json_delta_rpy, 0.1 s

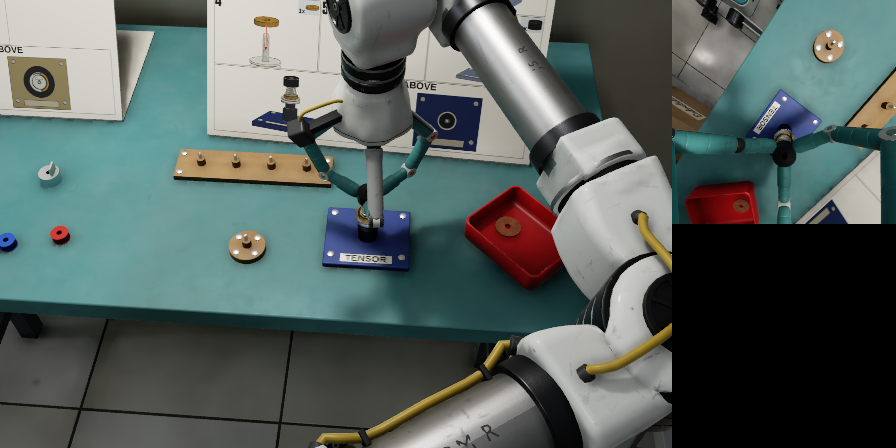R 523 -390 932, 0 0 -100, 100 1 0, 19, tips 0 -16 166, 14 8 167, -14 8 167. Base. Camera -38 -342 1622, 62 -1 -78, -4 -100 -1

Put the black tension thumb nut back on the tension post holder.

{"arm": {"position": {"x": 0.9, "y": 0.6, "z": -1.0}, "rotation": {"roll": 0.0, "pitch": -0.2, "yaw": -4.1}, "grip": 0.03}}
